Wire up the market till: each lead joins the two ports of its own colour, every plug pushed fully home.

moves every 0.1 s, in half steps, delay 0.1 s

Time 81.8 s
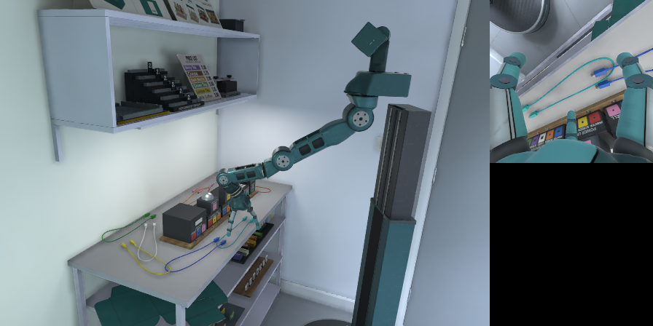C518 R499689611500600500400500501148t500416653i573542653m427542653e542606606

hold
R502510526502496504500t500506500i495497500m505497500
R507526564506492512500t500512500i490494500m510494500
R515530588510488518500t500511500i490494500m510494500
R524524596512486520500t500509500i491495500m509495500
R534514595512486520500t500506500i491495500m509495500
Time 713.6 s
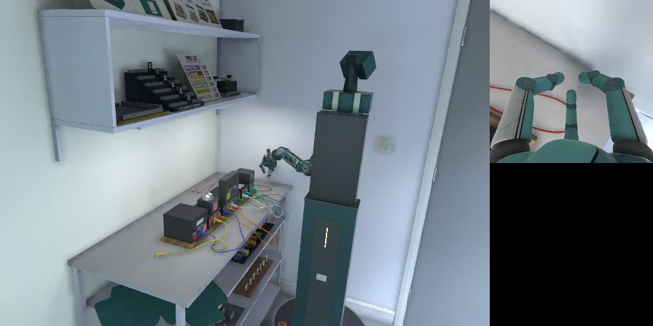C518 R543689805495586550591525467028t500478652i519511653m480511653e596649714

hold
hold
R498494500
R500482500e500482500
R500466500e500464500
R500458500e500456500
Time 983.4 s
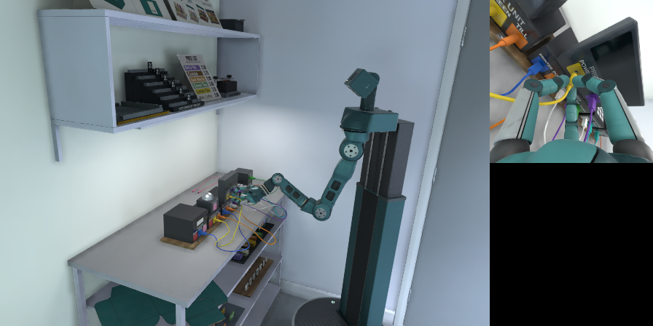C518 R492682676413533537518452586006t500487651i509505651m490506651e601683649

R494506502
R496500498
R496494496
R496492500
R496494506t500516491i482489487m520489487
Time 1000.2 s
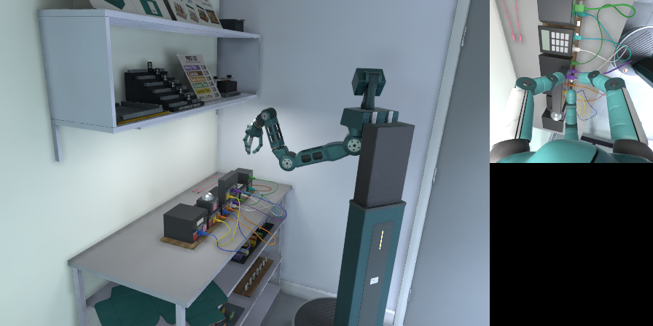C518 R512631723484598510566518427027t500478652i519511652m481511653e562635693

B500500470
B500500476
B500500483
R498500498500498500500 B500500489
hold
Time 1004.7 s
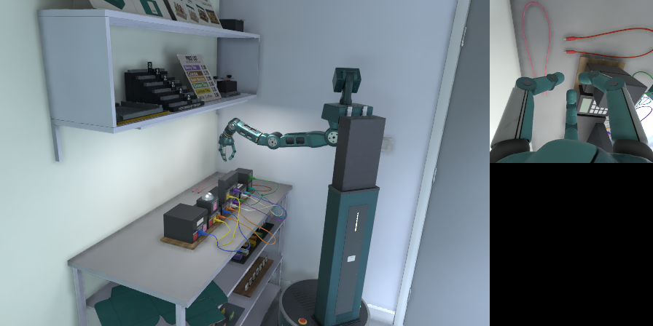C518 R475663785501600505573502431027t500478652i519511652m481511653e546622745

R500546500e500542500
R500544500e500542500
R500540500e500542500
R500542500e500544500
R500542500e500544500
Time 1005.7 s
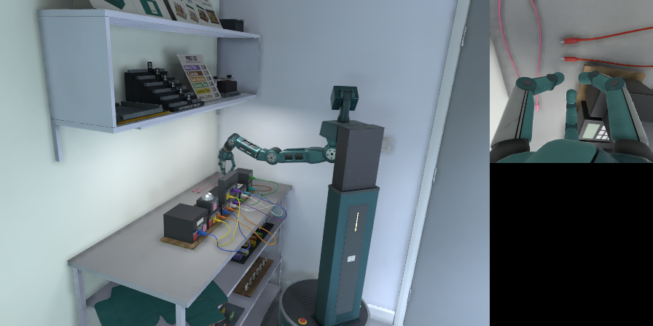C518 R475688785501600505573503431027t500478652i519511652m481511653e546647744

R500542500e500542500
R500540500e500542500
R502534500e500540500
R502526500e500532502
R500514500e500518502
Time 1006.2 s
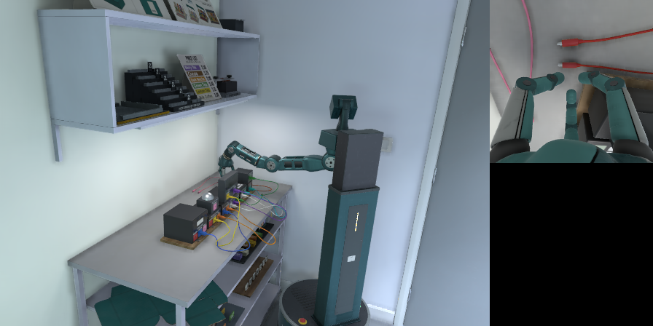C518 R475698785501600505573503431027t500478652i519511652m481511653e546656745

hold
R500500500
hold
hold
R502510522494498502500
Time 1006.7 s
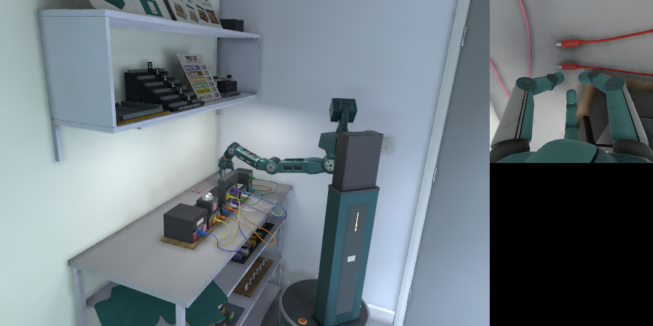C518 R475699785501600505573503431027t500478652i519511652m481511653e546658745

R503520540490494504500
R503528534492496502500
R502532516
R500522504
R498514500t500503500i498499500m503498499
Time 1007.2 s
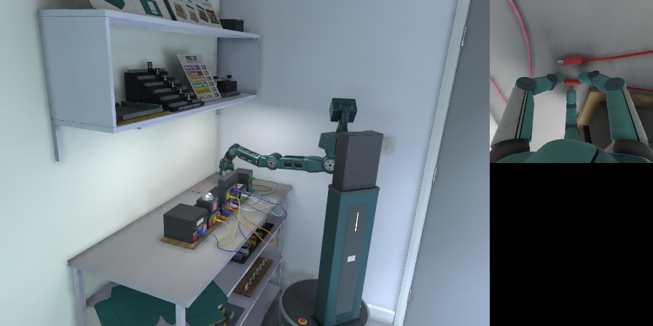C518 R475706791500600500574499433027t500478652i519511652m481511653e547654750

R500508500t500505500i496498500m505497499
R502506500m504498500
R500506500t500505500i496498500m504498500
R500506498t500505500i496498500m504498500
Rt500505500i496498500m501499500
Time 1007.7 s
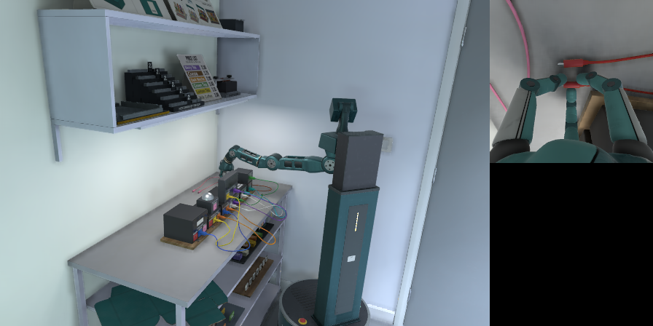C518 R475706791500600500574500433018t500483652i515509652m485509652e547654750

Rt500499500i496498500m499500500
Ri496497500
Ri495497500
Ri495497500
Rt500501499i499499499m501499499
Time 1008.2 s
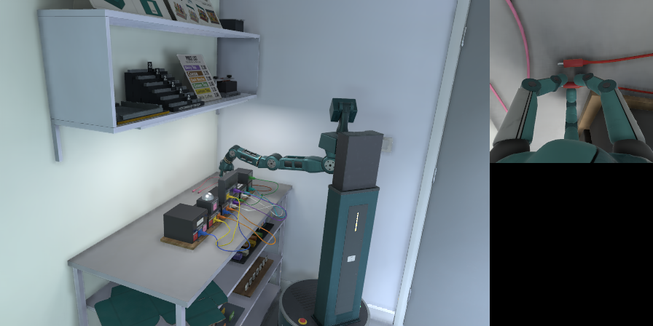C518 R475706791500600500574500433015t500483653i511507653m485509653e547654750

Rt500508496i491495494m510494495
R498508498t500514493i484491488m518489489
Rt500517492i479488485m523487486
R500504498
R500498498t500509495
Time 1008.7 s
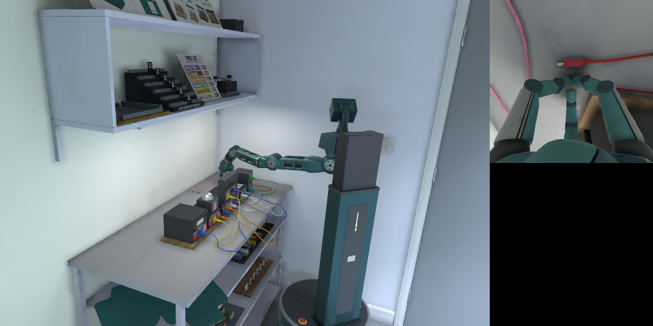C518 R475706791500600500574500433004t500492648i506504650m486508652e547654750

R500490498
R500478500
R500466500
R500452500
R500444500
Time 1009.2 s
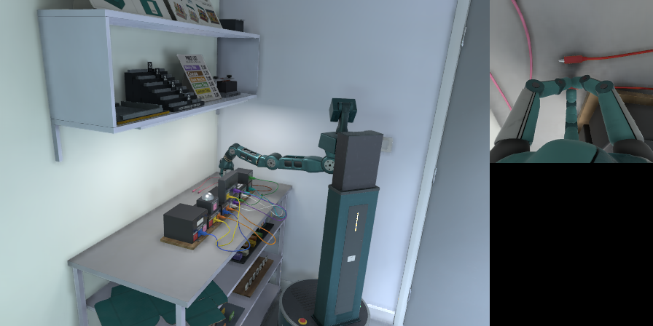C518 R475702791500600500574500433004t500493649i506504650m486508652e547653750

R500462500
R502486500
hold
hold
R500460500502498508500
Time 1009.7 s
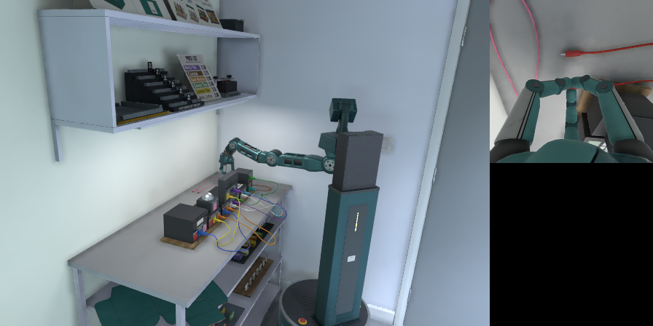C518 R475694791500600500574500433004t500493649i506504650m486508652e547648750

R500418498506496518500
R506398498508496524500
R510394498508496524500
R514392496510496524500
R520390492510494526500
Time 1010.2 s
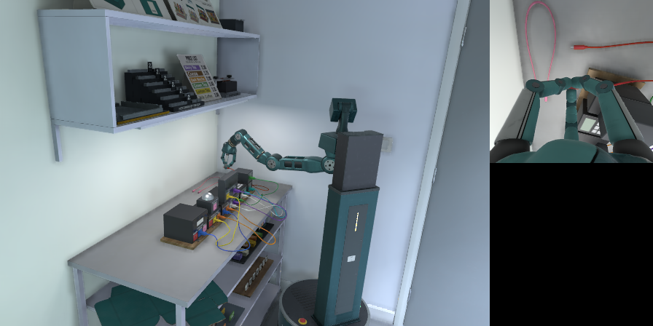C518 R476674790484599505575516436004t500493649i506504650m486508652e548655751

R530394488508494528500
R540398487508496528500
R550404485510496526500
R558408481510496526500
R564412479510496526500
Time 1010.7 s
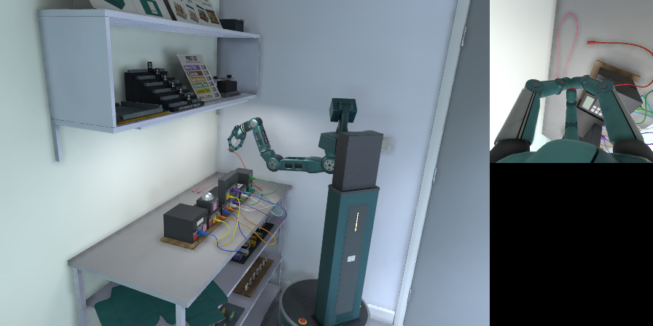C518 R484645787458590513570541442004t500493649i506504650m486508652e550657753

R566414479512496524500
R566414479512494524500
R562412479512494524500
R556408481514494524500
R550402483514494524500
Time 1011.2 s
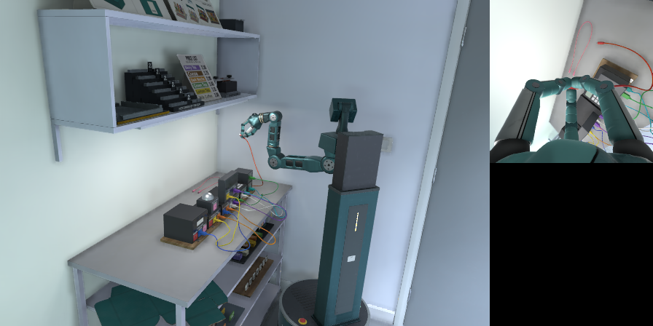C518 R502620782437575520560563451004t500493649i506504650m486508652e553654759

R542400487512494524500
R536398489512494526500
R528394490514494526500
R522394492514496526500
R516394494514496526500
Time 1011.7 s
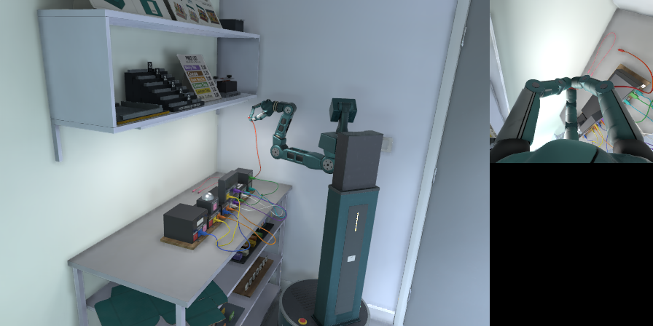C518 R512592778420555524545582463004t500493649i506504650m486508652e556639766

R514392496514494526500
R510392498514494526500
R508394498514494526500
R504394498514494526500
R504392498514494528500
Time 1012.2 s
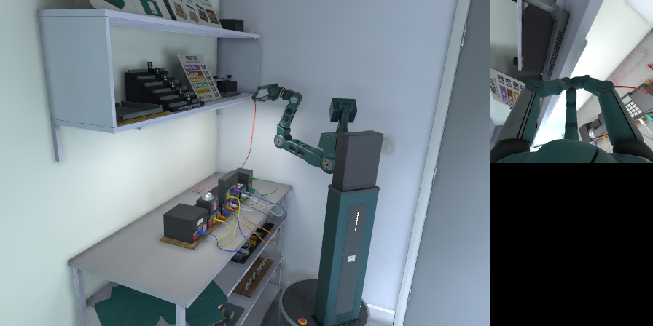C518 R515559777407528525523595477004t500493649i506504650m486508652e562622769

R504392500514494528500
R504392500514496528500
R504392500514496528500
R502394498514494528500
R502426500510496520500
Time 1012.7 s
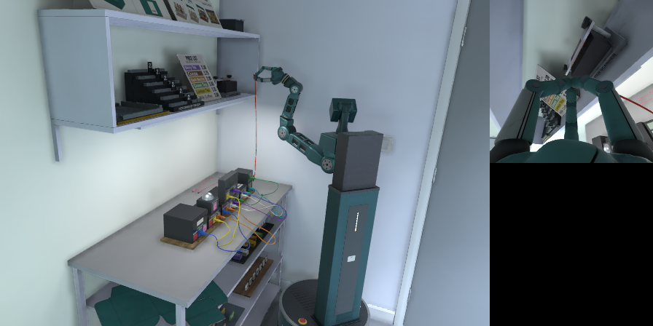C518 R516531777403504523501599489004t500493649i506504650m486508652e566612768

R500470502
hold
R498502500
hold
hold
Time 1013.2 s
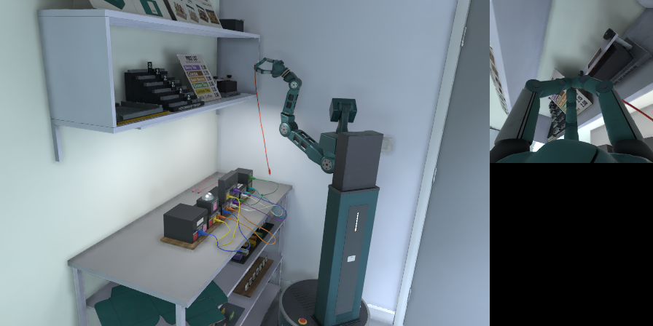C518 R516521777402494521493599493004t500493649i506504650m486508652e567607768

R502492500e500492500
R500476502e500476500
R500460500e500462500
R502458498e500458500
R502466498e498466502
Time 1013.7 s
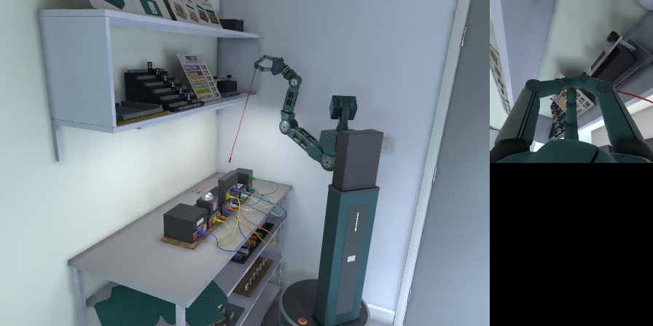C518 R516516777402494521493599493004t500493649i506504650m486508652e567602767

R500480502
hold
hold
hold
hold
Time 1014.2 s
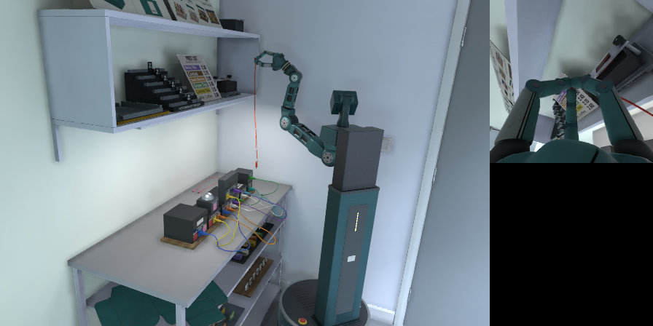C518 R516511777402494521493599493004t500493649i506504650m486508652e567598768

hold
hold
R500500500
hold
hold
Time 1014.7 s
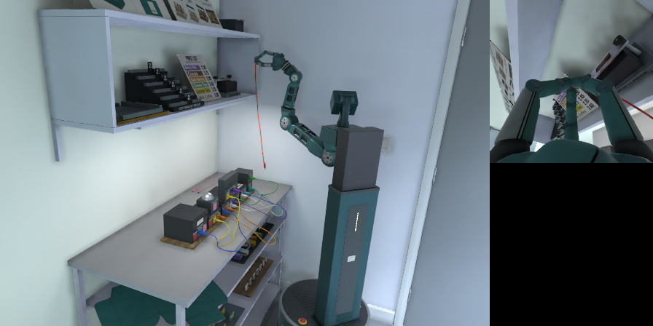C518 R516511777402494521493599493004t500493649i506504650m486508652e567598768

hold
hold
hold
hold
hold
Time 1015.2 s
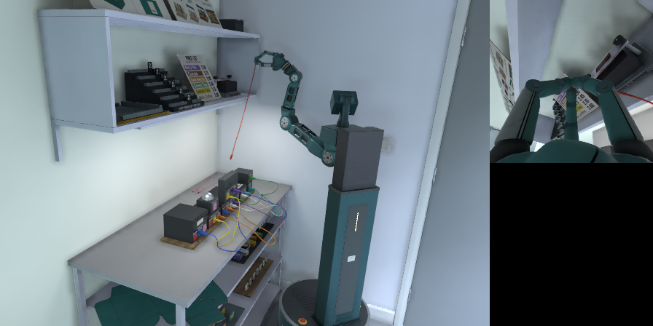C518 R516511777402494521493599493004t500493649i506504650m486508652e567598768

hold
hold
hold
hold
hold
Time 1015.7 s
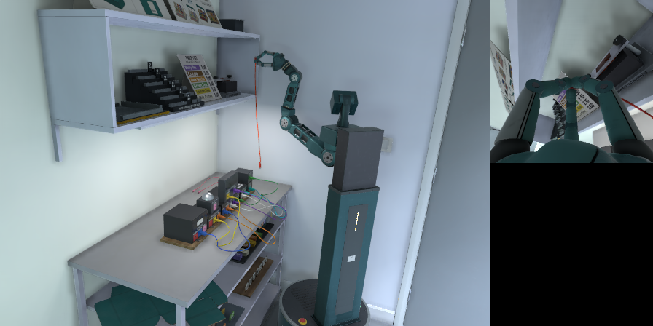C518 R516511777402494521493599493004t500493649i506504650m486508652e567598768

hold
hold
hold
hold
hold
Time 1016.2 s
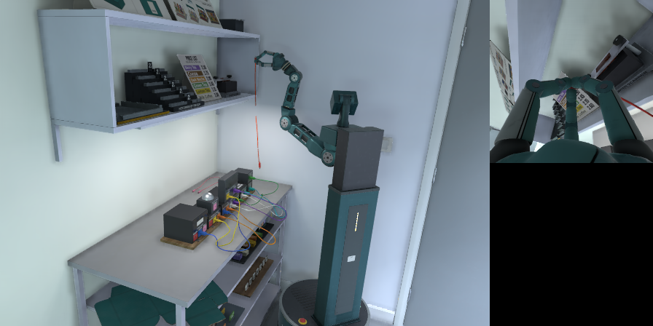C518 R516511777402494521493599493004t500493649i506504650m486508652e567598768

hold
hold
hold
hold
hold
